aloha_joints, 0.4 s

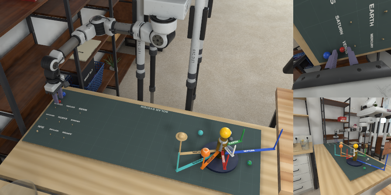R joints 101 88 -96 89 -93 84 -99, 551 -467 37, 0 -1 -100, 100 -4 0, 31. Torso joints 636. Base. Camera 1542 305 1086, -72 -21 -66, -29 96 0
[1.758, 1.533, -1.674, 1.555, -1.617, 1.469, -1.725, 0.29, 0.636, 0.000, 0.000, 0.000]

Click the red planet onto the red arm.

[1.755, 1.514, -1.694, 1.547, -1.634, 1.450, -1.727, 0.29, 0.636, 0.000, 0.000, 0.000]
